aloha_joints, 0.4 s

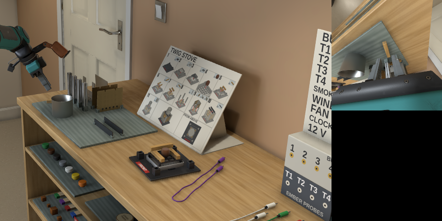R joints -37 5 101 -31 68 85, 666 315 83, 39 -30 -87, 62 79 0, 28. Base. Camera -669 -1296 795, 74 56 -36, 62 -79 4
[-0.638, 0.094, 1.757, -0.544, 1.189, 1.484, 0.26, 0.000, 0.000, 0.000]

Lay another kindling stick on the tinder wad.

[-0.643, 0.102, 1.777, -0.553, 1.165, 1.498, 0.26, 0.000, 0.000, 0.000]
